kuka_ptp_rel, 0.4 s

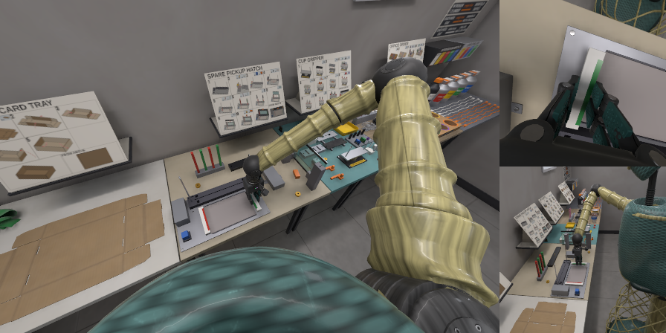R joints 109 33 43 125 83 52 -107, 552 -116 44, -1 0 -100, -24 97 0, 22. Torso joints 775. Base. Head -11 48. Camera 128 -16 761, 65 -13 -75, -19 -98 0

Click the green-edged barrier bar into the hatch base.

PTP_REL {A1 -0.52, A2 -0.19, A3 -0.27, A4 -0.35, A5 -0.52, A6 -0.37, A7 0.16}
GRIP(10.2)
